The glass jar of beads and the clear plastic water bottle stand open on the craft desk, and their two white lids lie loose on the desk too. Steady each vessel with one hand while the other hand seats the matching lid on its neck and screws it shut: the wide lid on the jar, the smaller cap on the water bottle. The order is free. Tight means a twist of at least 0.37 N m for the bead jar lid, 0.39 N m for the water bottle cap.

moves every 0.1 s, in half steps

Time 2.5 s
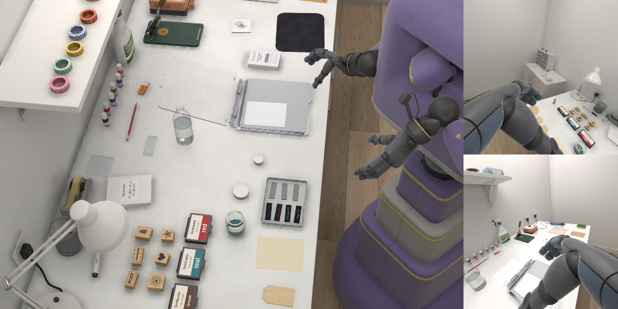C552 R548853604429570494490499600083t517489604i526592607m507592607e626840640 L568811490432567529534494594083t517511604i526408607m507408607e651827461

R503498501 L503498501
R500498500
R497496497499498503500
R491496490499494504500
R484494482498492507500
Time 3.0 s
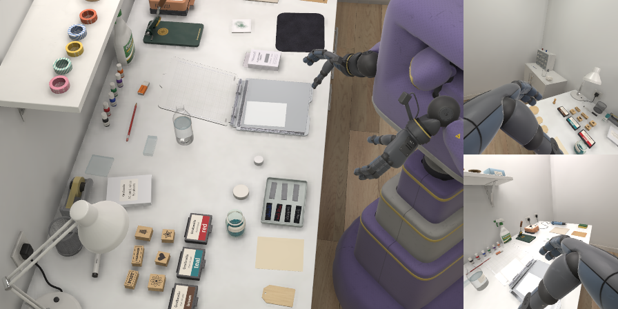C552 R547853603428569492489500599083t517489604i526592607m507592607e625841640 L568811490432567529534494594083t517511604i526408607m507408607e651827461

R477490474497488509500
R468488466497484511500
R461486458497482516500
R456480449495478518500
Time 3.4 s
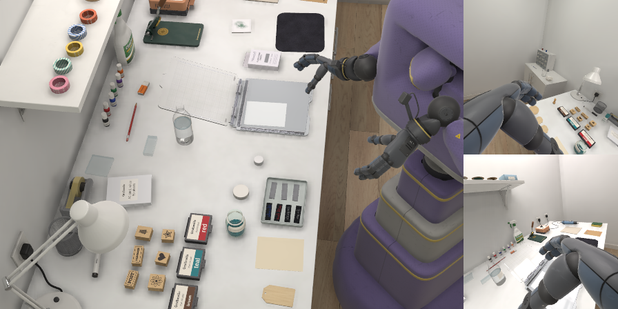C552 R539851595424562483478500598083t517489604i526592607m507592607e620842639 L568811490432567529534494594083t517511604i526408607m507408607e651827461

R454476441496474520500
R452472436497472522500e458510486
R450466428497468524500e455510483
R447460420496466527500
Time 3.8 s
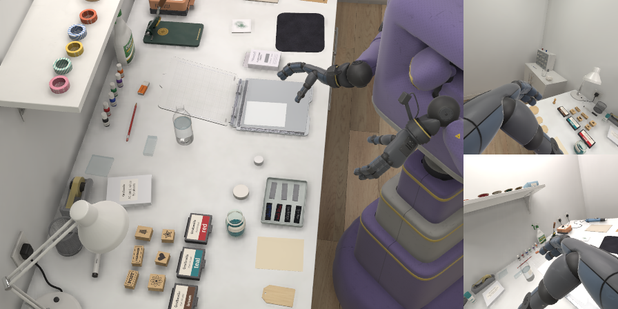C552 R528845580420549465458497591083t517489604i526592607m507592607e610845636 L568811490432567529534494594083t517511604i526408607m507408607e651827461

R448454416496464528500
R450448409497460530500
R455444405500458532500
R458438402501458535500e428496479
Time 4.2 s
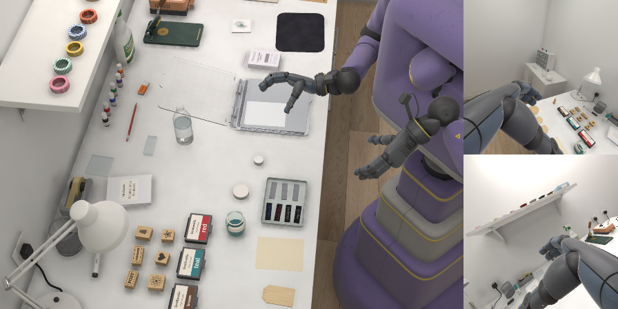C552 R517835560425531441436487575083t517489604i526592607m507592607e595845633 L568811490432567529534494594083t517511604i526408607m507408607e651827461

R465434402501456535500e430492478
R469430403503454537500
R474430405506454538500
R479430408508454537500
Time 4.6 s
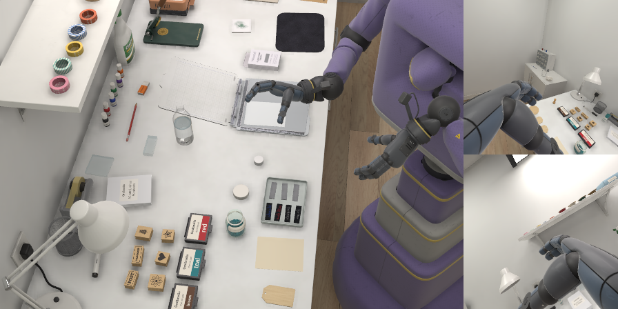C552 R509820538442514420421465550083t517489604i526592607m507592607e579842628 L568811490432567529534494594083t517511604i526408607m507408607e651827461

R485432413512454536500
R489432420514454537500
R490436430516456537500
R491440438518456536500
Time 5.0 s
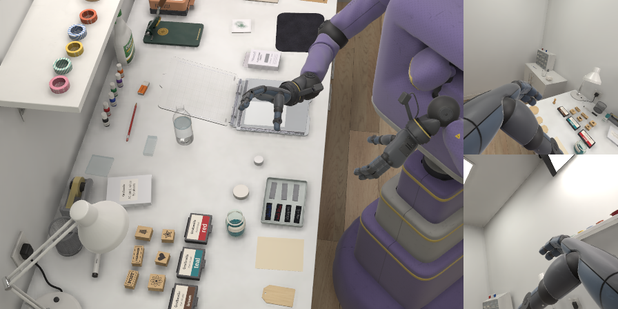C552 R506806520469511406422440519083t517489604i526592607m507592607e561834625 L568811490432567529534494594083t517511604i526408607m507408607e651827461

R490444449522458535500
R488446462524462534500
R483448474526464534500
R488466487531466532500
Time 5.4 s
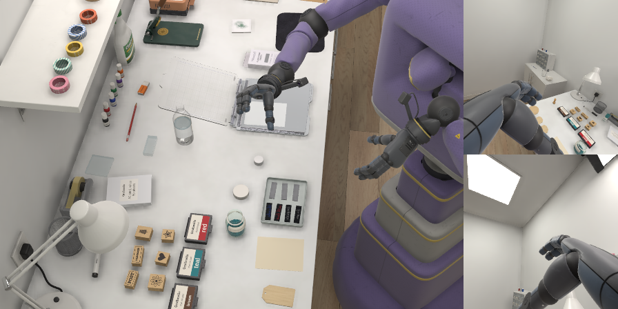C552 R503796511493523403439422486083t517489604i526592607m507592607e547821623 L568811490432567529534494594083t517511604i526408607m507408607e651827461

R490484501536468533500
R490494516537470530500e461436515
R486496530536470528500e464430520
R484492541536472528500e470432518
